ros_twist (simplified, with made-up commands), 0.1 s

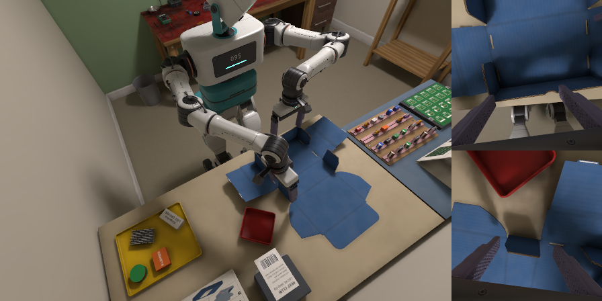R 634 -99 52, 6 18 -98, -100 -5 -7, 100. L 444 56 86, 1 0 -100, 6 -100 0, 120. Base. Camera 906 -395 824, -56 21 -80, 47 87 -10

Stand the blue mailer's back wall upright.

right_twist: {linear: {x: -0.044, y: -0.006, z: 0.010}, angular: {x: 0.02, y: 0.12, z: 0.00}}
right_gripper: {position: 0.100}
left_twist: {linear: {x: 0.000, y: 0.000, z: 0.000}, angular: {x: 0.00, y: 0.00, z: 0.00}}
left_gripper: {position: 0.118}
cmd_vel: {linear: {x: 0.000, y: 0.000}, angular: {z: 0.00}}
